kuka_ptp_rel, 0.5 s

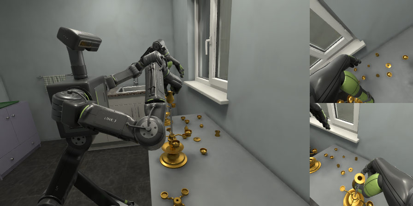R joints 71 24 -38 115 64 -99 69, 452 -19 395, -9 45 -89, 98 17 -1, 9, tips 16 29 124, 16 62 125, 7 45 63, -10 43 56, -22 42 51. L joints 103 47 -66 90 78 -99 41, 528 256 449, -10 -3 -99, -100 -3 10, 96, tips 15 12 123, 21 -106 124, 4 -106 125, -13 -107 122, -28 -104 102. Torso joints 452. Base. Camera 321 -762 572, 6 96 -28, 99 -9 -8

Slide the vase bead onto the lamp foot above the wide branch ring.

R: PTP_REL {A1 -4.44, A2 1.83, A3 -1.31, A4 3.67, A5 -3.89, A6 3.39, A7 -1.02}
R: GRIP(0.0)
